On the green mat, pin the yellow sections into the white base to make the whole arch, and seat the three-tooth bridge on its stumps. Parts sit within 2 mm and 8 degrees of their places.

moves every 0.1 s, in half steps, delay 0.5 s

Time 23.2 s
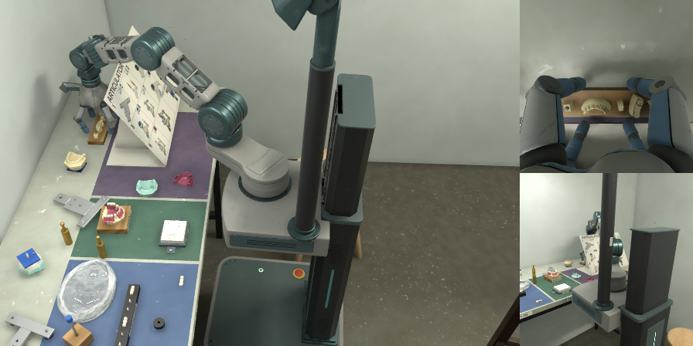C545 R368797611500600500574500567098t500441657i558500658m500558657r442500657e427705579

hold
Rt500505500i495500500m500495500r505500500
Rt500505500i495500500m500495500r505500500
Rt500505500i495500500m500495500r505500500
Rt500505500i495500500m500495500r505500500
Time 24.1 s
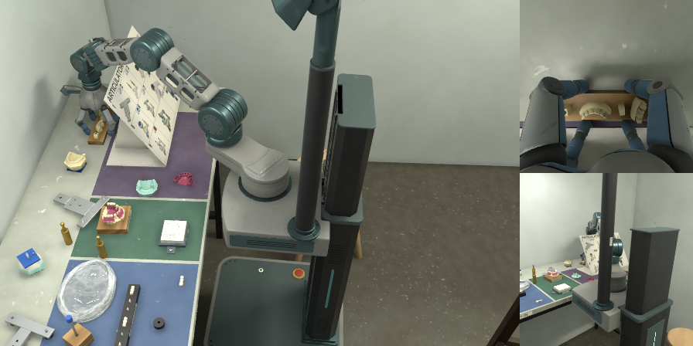C545 R368798611500600500574500567083t500449657i552500658m500551658r448500657e427705579

Rt500505500i492500499m500492499r507500499
Rt500514498i478500495m500478495r520500495
Rt500522494i466500489m500467488r532500489
Rt500522494i464500487m500465487r534500488
Rt500520494r532500488
hold
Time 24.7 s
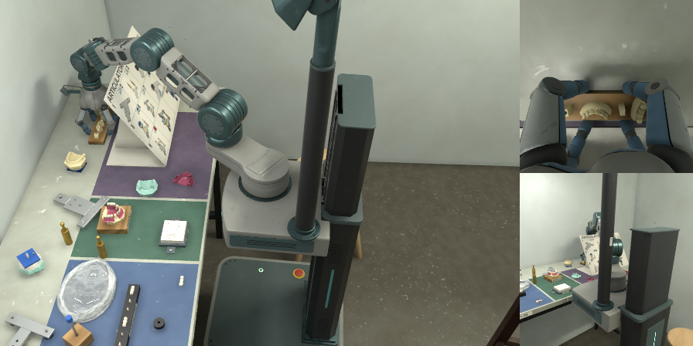C545 R368798611500600500574500567081t500449657i550500658m500548658r452500658e427705579

hold
R500492498
R500480498
R498466500
R498460500
R498460500
R498464498
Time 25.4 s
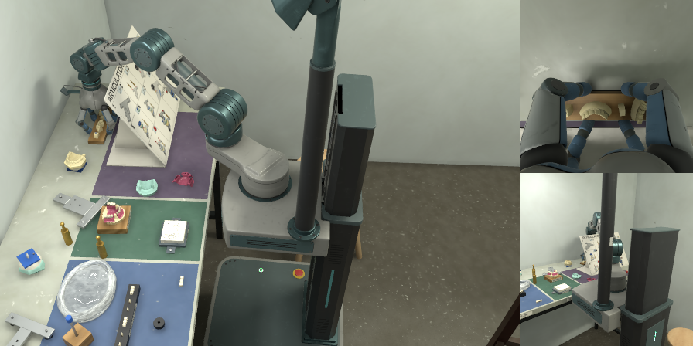C545 R368798611500600500574500567073t500453657i547500657m500545657r456500657e427705579

R498478500
R500492500
hold
hold
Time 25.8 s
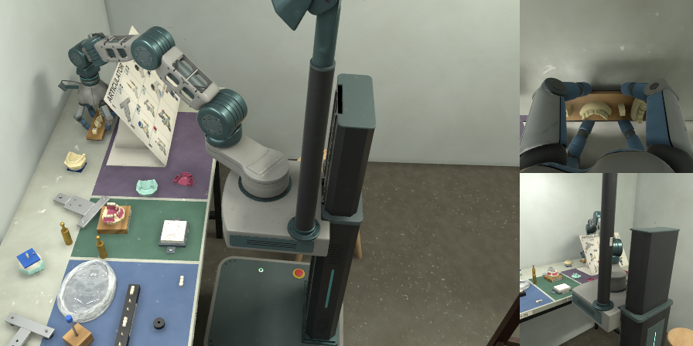C545 R368792611500600500574500567073t500453656i547500657m500545657r456500657e428703578

R498482490
R496466480
R493456459
R493458438
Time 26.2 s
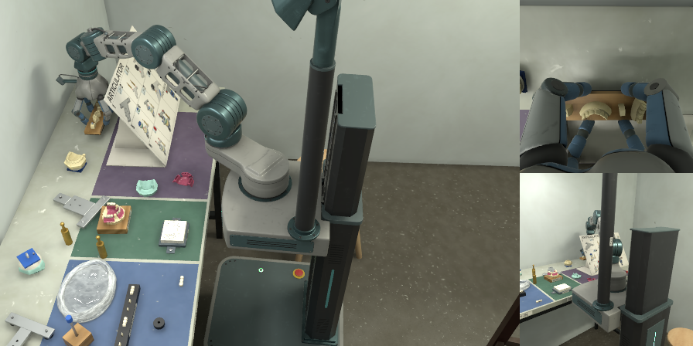C545 R367788611500600500574500567073t500453656i547500657m500545657r456500657e428702578

R490466418500498500500
R490476406
R492486399500494498500
R494490397500490498500
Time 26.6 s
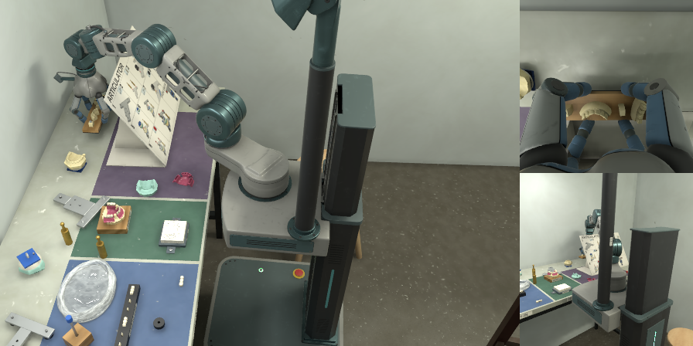C545 R367783608500600500574500567073t500453656i547500657m500545657r456500657e429700576

R494494397500488500500e505484458
R494494399500488500500
R497494400498484500500
R498496398498478500500
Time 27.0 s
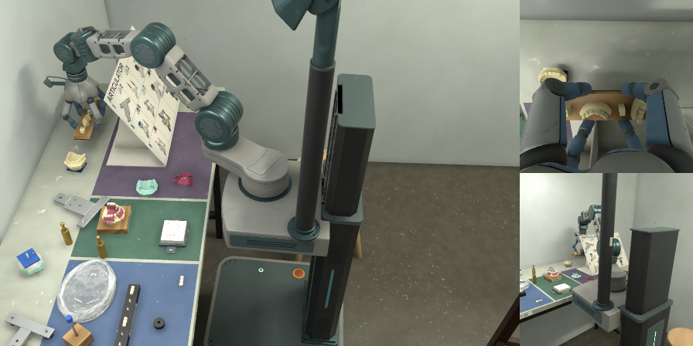C545 R364777590500600501573500568073t500453656i547500657m500545657r456500657e430694567

R503496401500464500500
R511496408500452500500
R514496415500446498500
R518496422500444498500
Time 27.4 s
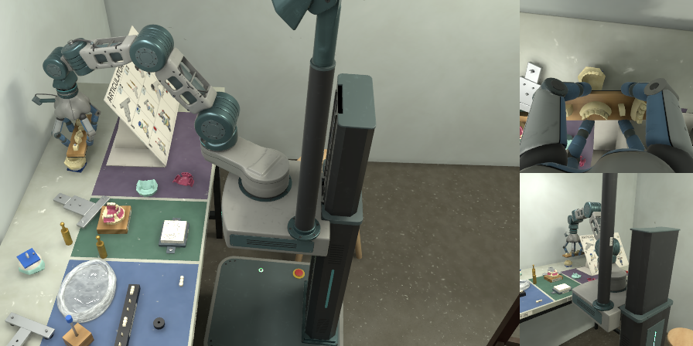C545 R363776569500600501567499574073t500453656i547500657m500545657r456500657e431690557

R525496435498442500500
R535496452498442500500
R543498470500442500500
R550500483500444498500i465501487r532501488
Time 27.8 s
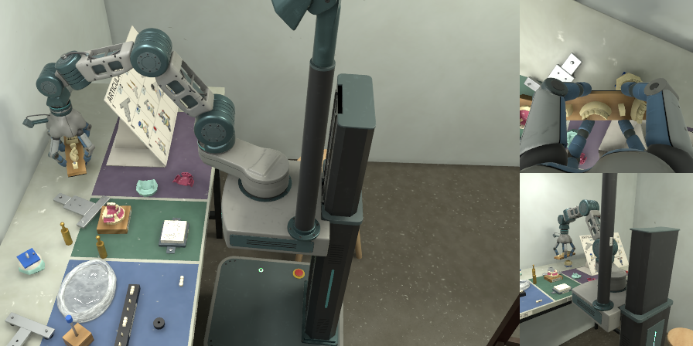C545 R364775548500600501543500590072t500453656i547500657m500545657r456500657e432687548

R551498489500448498500i465501487r532501488
R548498494500454500500i465501487r532501488
R541498493500460500500i465501487r532501488
R536498494500466498500i465501487r532501488
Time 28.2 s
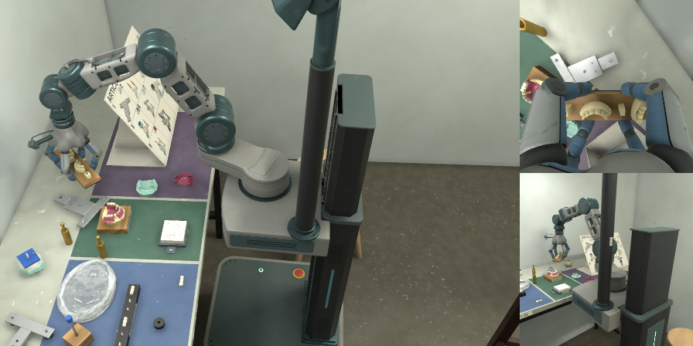C545 R370775535500600500501500600072t500453656i547500657m500545657r456500657e436685543

R528498496500472498500i465501487r532501488
R521500495500478500500i465502487r532502488
R512500497500488500500i465502487r532502488
Ri465502487r532502488
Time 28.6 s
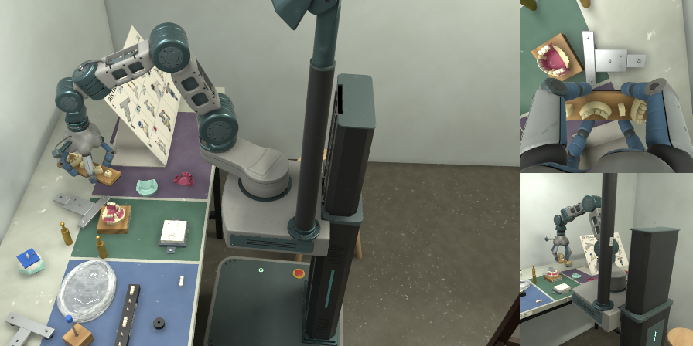C545 R380775533499600500464499593072t500453656i546500657m500545657r456500657e445681543

Ri465502487r532502488
Ri465502487r532502488
Ri465502487r532502488 B499500500
Ri465502487r532502488 B493500500
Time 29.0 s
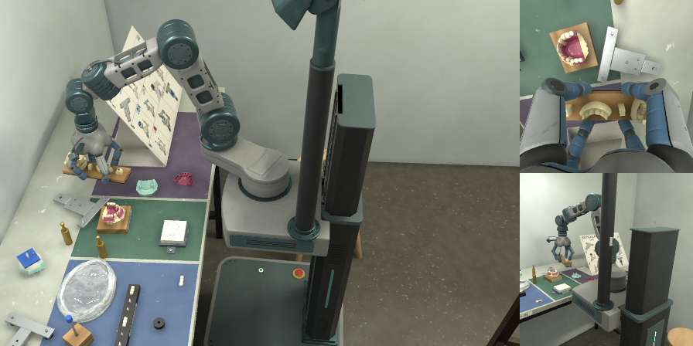C545 R386775532500600500447499585072t500453656i546500657m500545657r456500657e450680545

Ri465502487r532502488 B480500500
Ri465502487r532502488 B467500499
Ri465502487r532502488 B456500499
Ri465502487r532502488 B447500499
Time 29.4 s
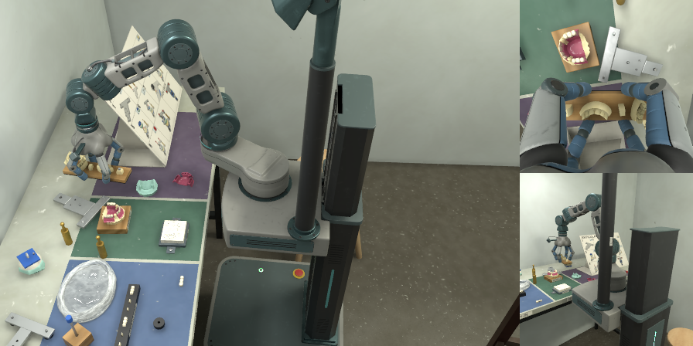C545 R386775532500600500446500584072t500453656i546500657m500545657r456500657e450679545

Ri465502487r532502488 B442500500
Ri465502487r532502488 B442500500
Ri465502487r532502488 B445500499
Ri465502487r532502488 B450500499
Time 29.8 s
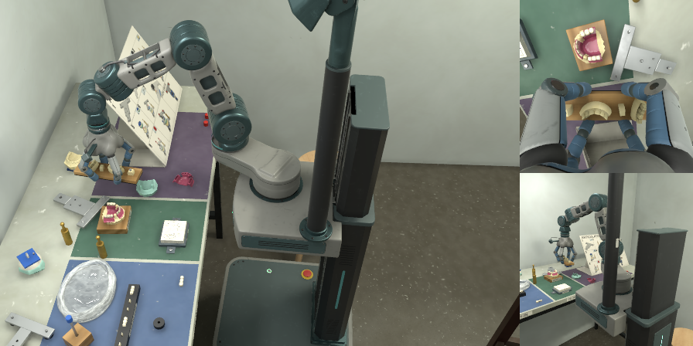C545 R396775531500600500447500585072t500453656i546500657m500545657r456500657e458680544

Ri465502487r532502488 B459500499
Ri465502487r532502488 B471500500
Rt500519495i465502487r532502488 B485500500
Ri465502487r532502488
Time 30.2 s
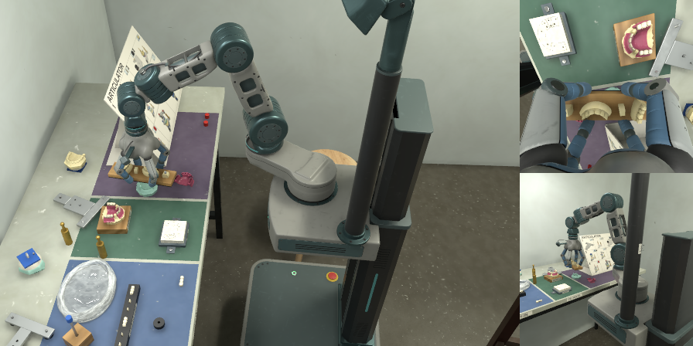C545 R425775527500600500447500585072t500453656i546500657m500545657r456500657e489679540

Ri465502487r532502488
Ri465502487r532502488
Ri465502487r532502488
Ri465502487r532502488
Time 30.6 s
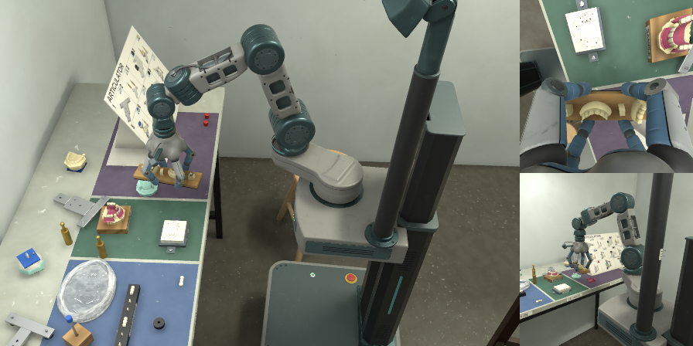C545 R439774526500600500447500585072t500453656i546500657m500545657r456500657e503679539

Ri465502487r532503488
Ri465503487r532503488
Ri465503487r532503488
Ri465503487r532503488
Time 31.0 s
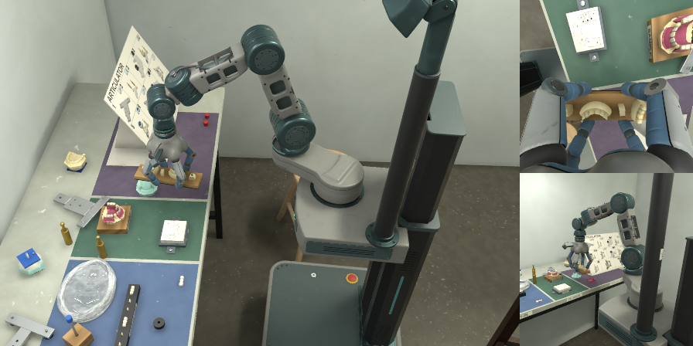C545 R438775526500600500447500585072t500453656i546500657m500545657r456500657e502679539

Ri465503487r532503488
R500500502500498500500i465503487r532503488
R506500509500490500500i465503487r532503488
R512502520500480500500i465503487r532503488
R521504532500468500500i465503487r532503488
R527506541500460500500i465503487r532503489
R531508549500452500500i465503487r532503489
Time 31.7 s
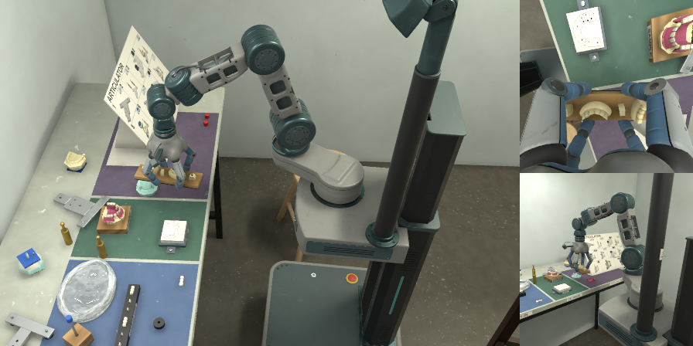C545 R438775526500600500447500585072t500453656i546500657m500545657r456500657e502680539

R534508552500446500500i465503487r532503488
R536508554500444500500i465503487r532503488
R536508554500444500500i465503487r532503489
R535508556500444498500i465503487r532503489
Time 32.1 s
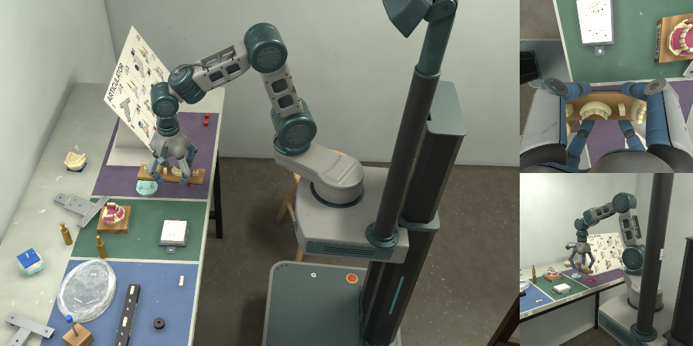C545 R441776531500600500432500574072t500453656i546500657m500545657r456500657e506679542

R531510559500444498500i465503487r532503489
R525514566500444500500i465503487m501466487r532503488
R520518573500444500500i465503487m501466487r532503489
R517520578502444500500i465503487m501467487r532503489
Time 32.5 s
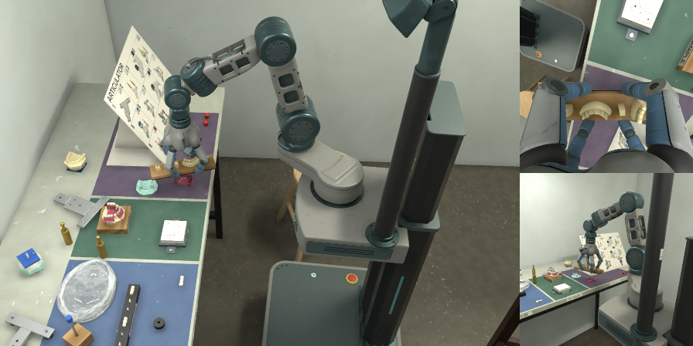C545 R448777540500600500411500546072t500453656i546500657m500545657r456500657e511678547

R513520581502446500500i465503487m501466487r532503489
R511520579500446500500i465503487m501466487r532503489
R511522577500448500500i465503487m501466487r532503489
R511528567500458500500i465503487m501466487r532503488
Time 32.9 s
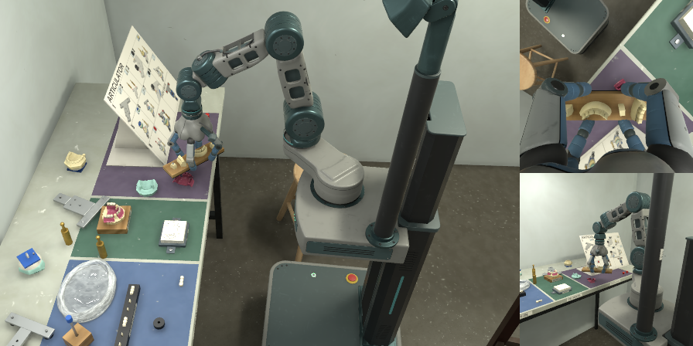C545 R454780553500600500400500506072t500453656i546500657m500545657r456500657e516678553

R508534556502470502500i465503487m501466487r532503488
R504540536502482502500i465503487m501466487r532503489
R500540520500492500500i465503487m501466487r532503489
R500532508i465503487m501466487r532503489
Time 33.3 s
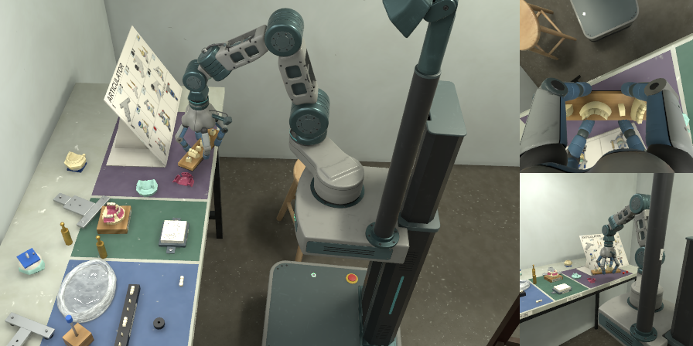C545 R458784570500600500406500466072t500453656i546500657m500545657r456500657e517679560

R501524504i465503487m501466487r532503489
R502512500i465503487m501466487r532503489
Ri465503487m501466487r532504489
Ri465503487m501466487r532504489
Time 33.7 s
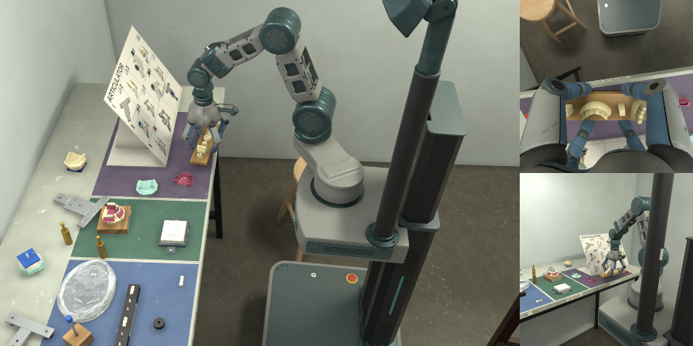C545 R460793583500600500417500444072t500453656i546500657m500545657r456500657e513683566

Ri465504487m501466487r532504489
R500500500i465504487m501466487r532504489
R500502500i465504487m501466487r532504489
R500504500i465504487m501466487r532504489
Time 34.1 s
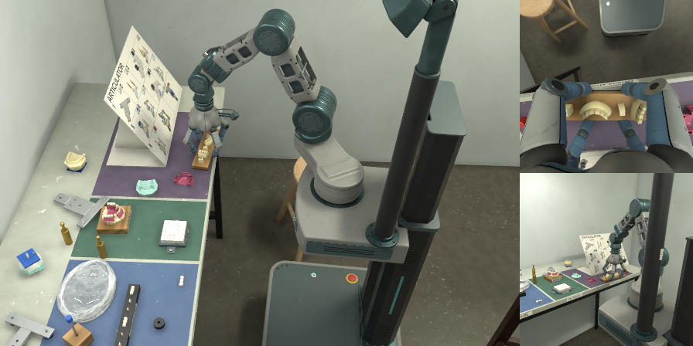C545 R460797583500600500417500444072t500453656i546500657m500545657r456500657e511684567

R500506500i465504487m501466487r532504489
R500506500i465504487m501466487r532504489
Ri465504486m501466487r532504488
R500500500i465504486m501467487r531504488
Ri465504487m501467487r531504489
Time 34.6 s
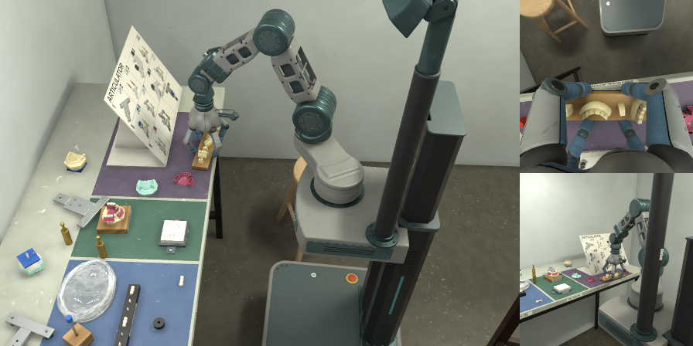C545 R460798583500600500417500444072t500453656i546500657m500545657r456500657e510684567

Ri465504487m501467487r532504489
Ri465504487m501467487r531504489
Ri465504487m501467487r531504489
Rt500518495i465504487m501467487r531504489
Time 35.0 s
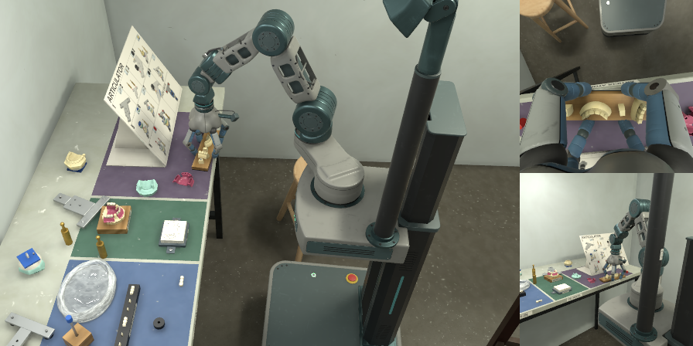C545 R460799583500600500417500444072t500453656i546500657m500545657r456500657e510684567

Rt500511498i478502494m500479494r520502495
Rt500502499i496500499m500496499r503500499
Rt500498500i502500500m500502500r498500500
Rt500497500i503500500m500503500r497500500
Rt500495500i505500500m500507500r493500500
Rt500494500i505500500m500508500r492500500
Rt500495501i505500500m500507500r492500500
Rt500499501i502500500m500503500r497500500
R500494500m500500501
R500478500m500499500r501500500
R500456502
R499432504
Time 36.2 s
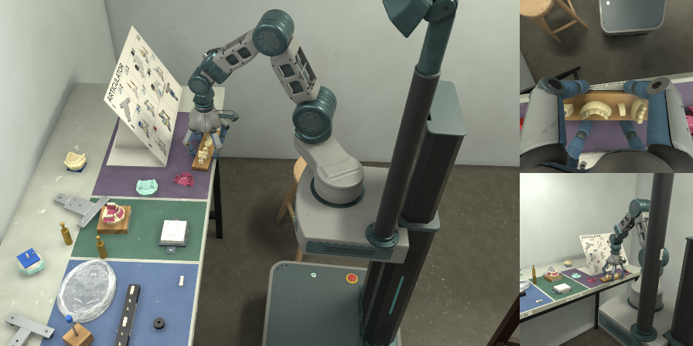C545 R460799583500600500417500444088t500446657i553500657m500553657r447500657e510684567

R494416510
R484408512500498500500
R479430507
R473488489
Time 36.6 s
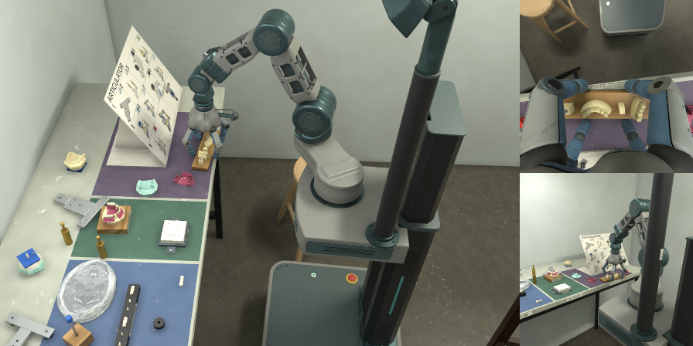C545 R460797583500600500417500444089t500446657i554500657m500554658r445500657e511684567

R468530476
R470530468500502498500
R479510470
R490500482
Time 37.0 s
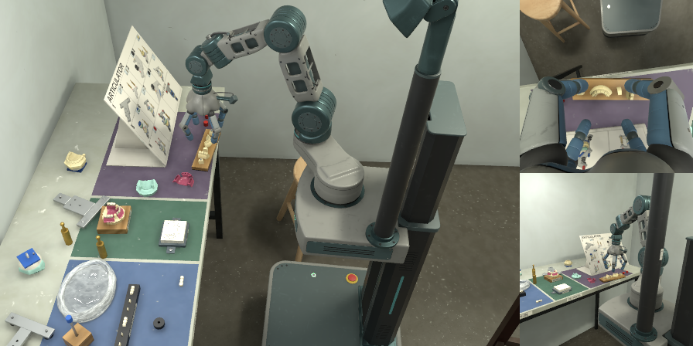C545 R458778585499600500418499443089t500446657i554500657m500553657r446500657e519680564

hold
hold
R500500500
Rt500496501i507500502m500504501r493500502
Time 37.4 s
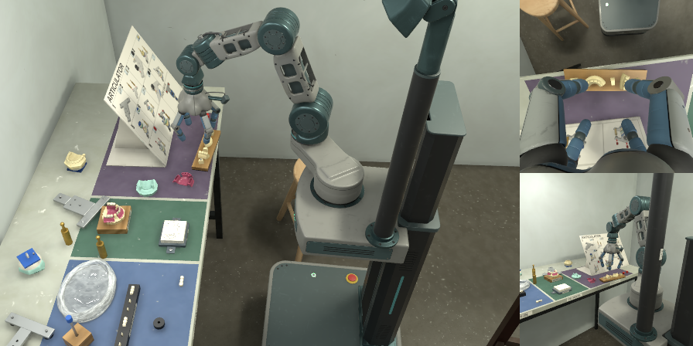C545 R452781580501600500417500444089t500446657i554500657m500553657r446500657e512681563

Rt500484503i530500501m500516503r471500501
Rt500475502i547500495m500530502r453500495
Rt500469499i552500486m500534499r448500486
Ri542500481m500525497r463500485
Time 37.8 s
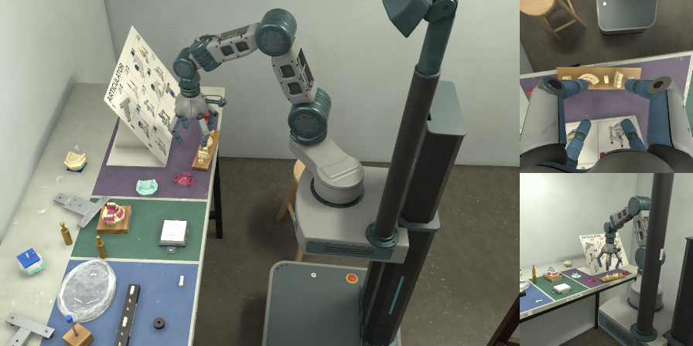C545 R451781579500600500417500444089t500446657i554500657m500553657r446500657e512681563

Rt500487497r478500487
Ri513500490r489500492
Rr492500494
Rt500502500m500497500r494500495
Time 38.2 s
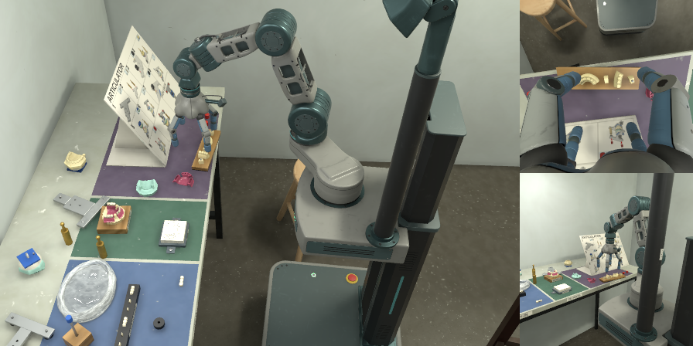C545 R451781579500600500417500444142t500420660i598500655m500580660r403500655e512681563

R504502499500508500500t500513500m500488500
R508502498502518502500m500488500
R512504499502524502500t500511500m500489500
R514506497502526500500t500512500m500489500
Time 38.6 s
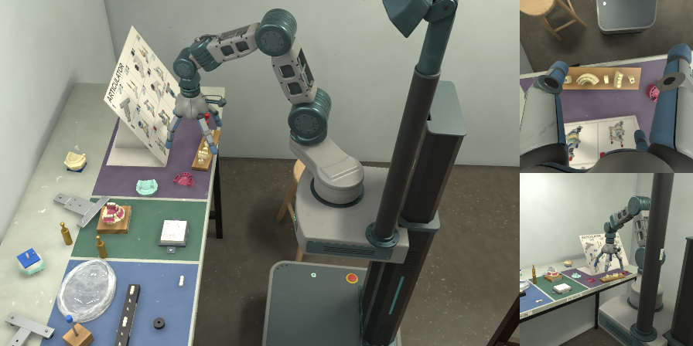C545 R451781579500600500417500444161t500407657i622500640m500593657r381500642e512681563

R514506499502528500500t500512500m500489500
R514506497502528500500t500511500m500489500
R514504497502528500500t500511500m500489500
R514504497502528500500t500512500m500489500
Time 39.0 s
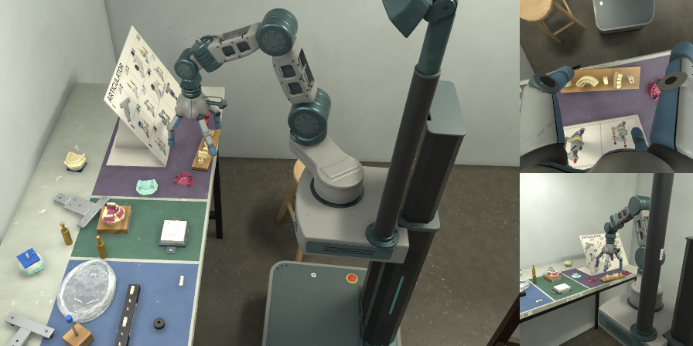C545 R452781579500600501412500453141t500421657i624500638m500580658r376500638e513681562

R516504499504528501500t500512500m500489500
R516504499504528501500t500512500m500489500
R512512497502526502500t500512498m500489500
R506526499502526502500t500512488m500488500
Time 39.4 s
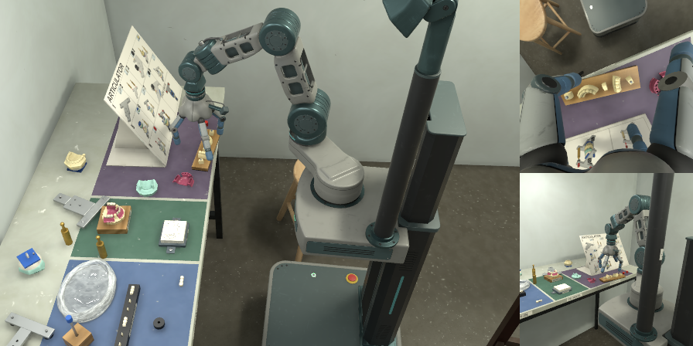C545 R455783578500600502404501473113t500435658i624500638m500567658r376500638e514680561

R502536500502522500500t500512480m500488491
R500542500502516500500t500512474m500487481
R500540500500510500500t500511481m500486471
R500536500t500510491m500489478
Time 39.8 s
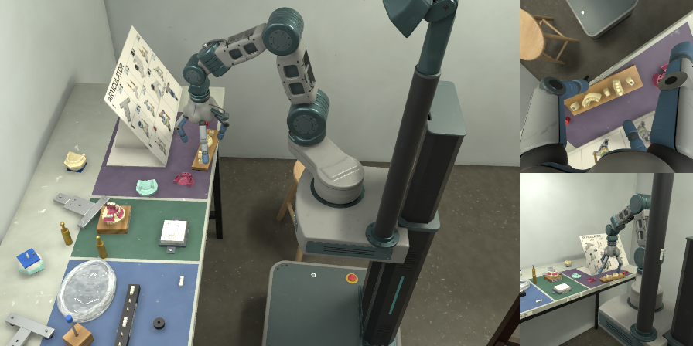C545 R458784578500600505400500493084t500451657i624500638m500554658r376500638e516679560

R500522500t500509498m500490487
R500508498t500511499m500490495
Rt500505499m500489498
Rt500504499m500494499
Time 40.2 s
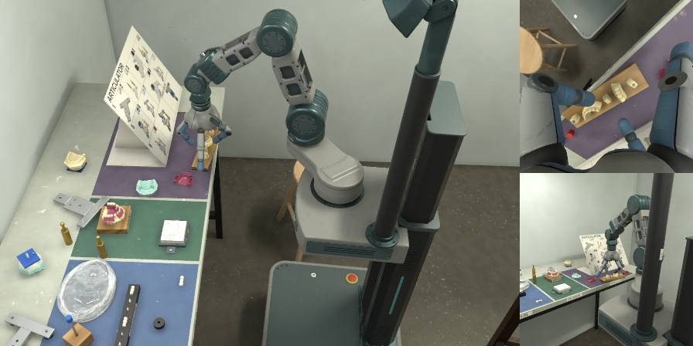C545 R458792578501600506400501506054t500466633i624500638m500540646r376500638e512680560

Rt500502500m500495500
Rt500501500m500499499
Rt500501500m500498500
Rt500502499m500497498r501500500
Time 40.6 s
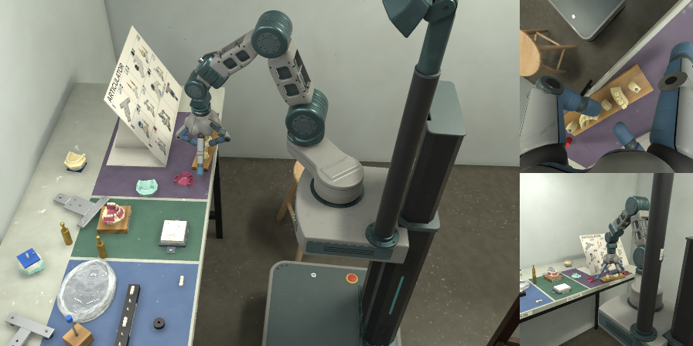C545 R458796578501600505400501507026t500480627i624500638m500524628r376500638e509682561

Rt500500501m500498500r500500499
Rt500501499i499500500m500498498r501500501
Rt500499501i500500499m500500501r499500499
Ri501500499r499500500
hold
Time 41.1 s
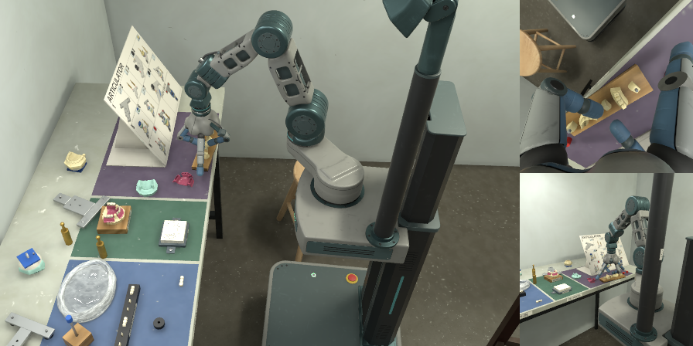C545 R458795578501600505400501506019t500482627i624500638m500520627r376500639e509682561

R500502500
R500510502
R502522502
R502526502
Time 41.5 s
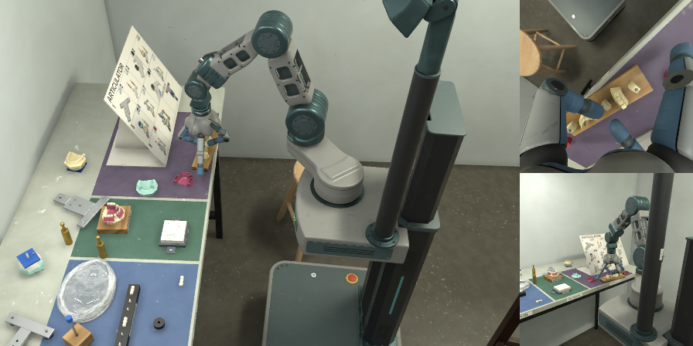C545 R458795578501600505400500506018t500482627i623500638m500519626r376500638e509682561

R500524500
R500514500
hold
hold
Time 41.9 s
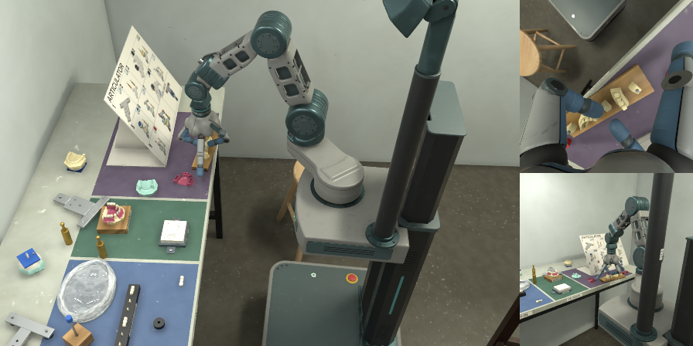C545 R458797578501600505400501506019t500481628i625500638m500519627r376500638e509682561

Rt500504500m500497500
Rt500505500m500495500
Rt500505499m500495500
Rt500505500m500495500
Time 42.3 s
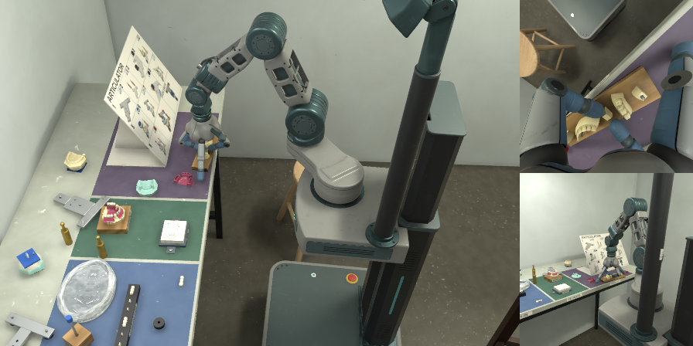C545 R459801578501600505400500506019t500481628i625500638m500519627r376500638e506683562

Rt500505500m500495500
Rt500500499i499500501m500499499
Rt500501497i495500505m500498497r503500503
Ri493500506r505500504
Rt500501499r505500504
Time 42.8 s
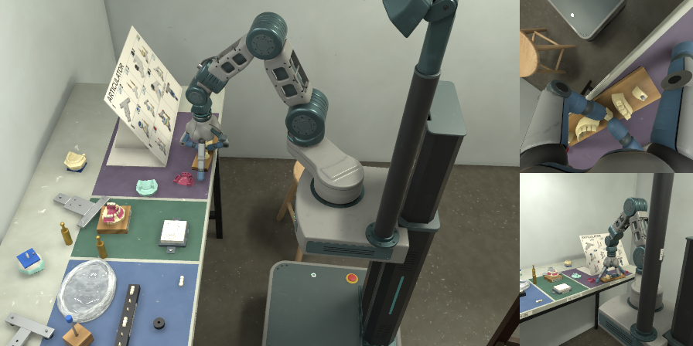C545 R459801578501600505400500506009t500487627i625500638m500514627r376500638e506683562

Ri496500503r505500504
Ri495500504r507500505
Ri494500504r506500505
R500486500
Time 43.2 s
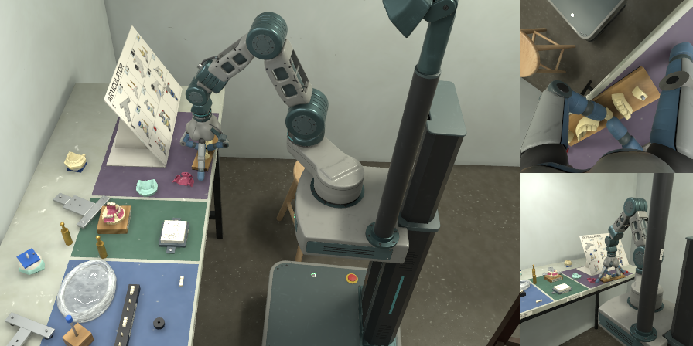C545 R459801578501600505400501506008t500487627i621500641m500514628r378500640e506683562

R499468496500500502500
R499446484502506510500i497500502e553480489
R501430469504514518500r500500499e578472481
R500424443502526530500
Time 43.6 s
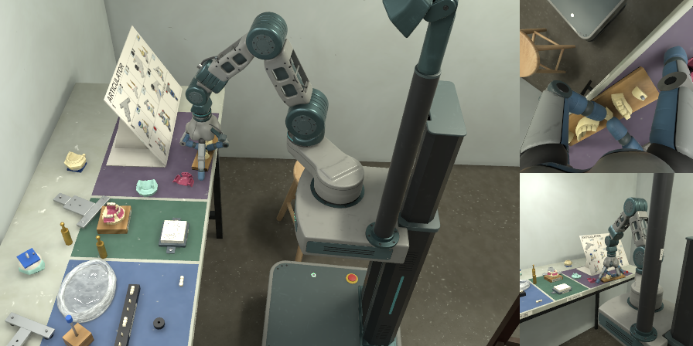C545 R459801578501600505400500506008t500487627i617500644m500514627r383500644e506683562

R494428417499536541500r501500500
R489448402495540542500
R487470401490540537500e556496496
R484490405484540528500e518500506
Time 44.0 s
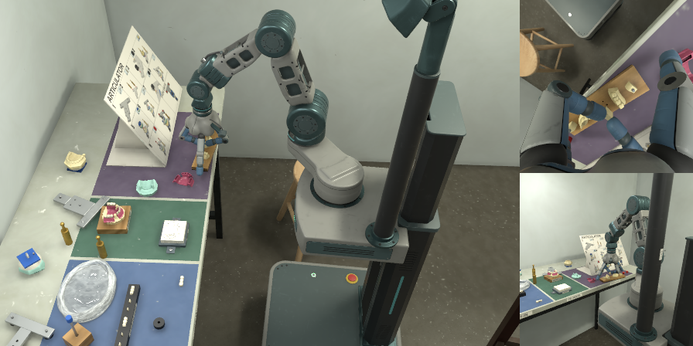C545 R458793576496600506401496510008t500487627i612500647m500514627r387500647e512681560

R483500412480538521500e492502500
R481508412478534513500e475504489
R479512412477532509500
R479512414475532506500
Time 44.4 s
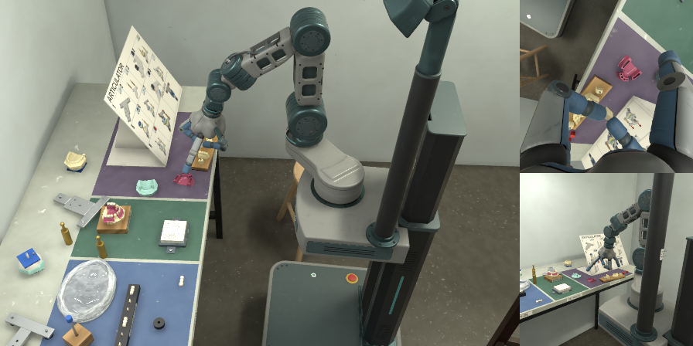C545 R456779558470595510412469535008t500487627i611500648m500514627r388500647e532676554

R479510412473534500500
R480506408476536493500
R480502406477538487500
R476500397479542478500
